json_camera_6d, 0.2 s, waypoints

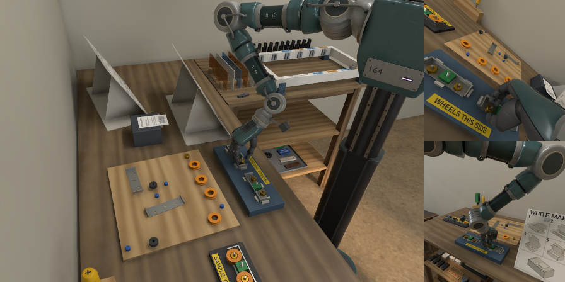R 110 58 1093, -4 80 60, -94 18 -30, 22, tips 15 28 124, 24 65 126, 6 65 125, -10 41 61, -22 40 54. Base. Camera 754, 4 -80 -60
{"arm": {"position": [0.110, 0.058, 1.093], "rotation": [0.348, 0.575, -0.741, -0.937, 0.181, -0.299], "gripper": 0.022, "thumb": [0.015, 0.028, 0.124], "index": [0.024, 0.065, 0.126], "middle": [0.006, 0.065, 0.125], "ring": [-0.010, 0.041, 0.061], "little": [-0.022, 0.040, 0.054]}, "base": [0.000, 0.000, 0.000]}

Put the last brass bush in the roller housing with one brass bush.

{"arm": {"position": [0.109, 0.048, 1.086], "rotation": [0.345, 0.575, -0.742, -0.938, 0.184, -0.294], "gripper": 0.023, "thumb": [0.014, 0.028, 0.124], "index": [0.024, 0.066, 0.126], "middle": [0.006, 0.064, 0.125], "ring": [-0.010, 0.041, 0.063], "little": [-0.021, 0.039, 0.056]}, "base": [0.000, 0.000, 0.000]}
